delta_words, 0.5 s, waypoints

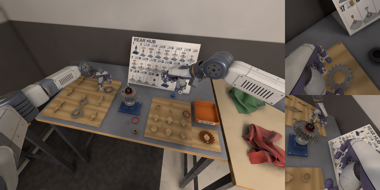R 124 398 445, -15 98 14, -72 -21 66, 30, tips 16 16 107, 16 78 108, 6 43 74, -10 40 66, -22 39 60. L -226 561 637, 19 98 -8, -33 -1 -95, 42, tips 15 -7 118, 15 -86 120, 6 -44 74, -10 -40 66, -22 -39 59. Base. Head 13 45. Camera 597, 0 71 70, 100 0 0

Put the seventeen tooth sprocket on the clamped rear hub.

R right 0 open 1t500500500i500500500m500501499r500500500l501500499 L right 2 down 31 away 2t501499500i500500500m500499500r500500501l500501500 B500500500
